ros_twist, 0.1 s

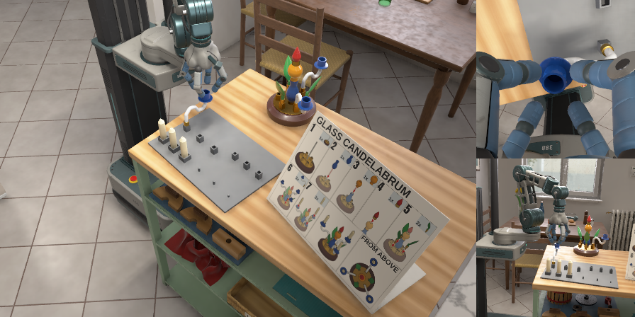R 393 -99 146, 0 0 -100, -87 -49 0, 47, tips 0 -33 157, 33 0 157, 0 33 157, -33 0 158. Base. Camera 1267 -898 1042, -47 51 -72, 74 67 0

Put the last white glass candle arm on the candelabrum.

twist: {linear: {x: -0.004, y: -0.002, z: -0.080}, angular: {x: 0.00, y: 0.00, z: 0.00}}
gripper: {position: 0.047}
thumb: {thumb_x: 0.000, thumb_y: 0.000, thumb_z: 0.000}
index: {index_x: 0.000, index_y: 0.000, index_z: 0.000}
middle: {middle_x: 0.000, middle_y: 0.000, middle_z: 0.000}
ring: {ring_x: 0.000, ring_y: 0.000, ring_z: 0.000}
cmd_vel: {linear: {x: 0.000, y: 0.000}, angular: {z: 0.00}}
